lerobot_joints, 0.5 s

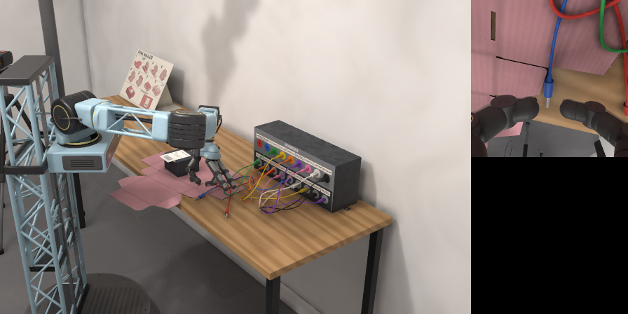R joints 38 84 76 127 -89 91 121, 502 95 52, -9 -28 -96, 85 -52 7, 22, tips 0 -24 158, 30 125 157, 0 22 160, -30 125 157. Torso joints 557. Base. Camera 611 -1929 1112, 1 91 -42, 100 -1 0
{"j1.pos": 37.8, "j2.pos": 84.1, "j3.pos": 75.8, "j4.pos": 127.3, "j5.pos": -88.9, "j6.pos": 91.5, "j7.pos": 120.8, "grip.pos": 15, "thumb_x.pos": 0.0, "thumb_y.pos": -23.8, "thumb_z.pos": 157.7, "index_x.pos": 30.3, "index_y.pos": 124.6, "index_z.pos": 156.9, "middle_x.pos": 0.0, "middle_y.pos": 21.8, "middle_z.pos": 160.2, "ring_x.pos": -30.3, "ring_y.pos": 124.8, "ring_z.pos": 156.8, "t1.pos": 557.0, "forward.pos": 0.0, "left.pos": 0.0, "turn_left.pos": 0.0}

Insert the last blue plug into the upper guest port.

{"j1.pos": 37.3, "j2.pos": 86.8, "j3.pos": 71.7, "j4.pos": 126.2, "j5.pos": -93.4, "j6.pos": 89.6, "j7.pos": 121.8, "grip.pos": 15, "thumb_x.pos": 0.0, "thumb_y.pos": -23.6, "thumb_z.pos": 157.8, "index_x.pos": 30.3, "index_y.pos": 124.6, "index_z.pos": 157.5, "middle_x.pos": 0.0, "middle_y.pos": 21.7, "middle_z.pos": 160.3, "ring_x.pos": -30.3, "ring_y.pos": 125.2, "ring_z.pos": 157.1, "t1.pos": 557.4, "forward.pos": 0.0, "left.pos": 0.0, "turn_left.pos": 0.0}
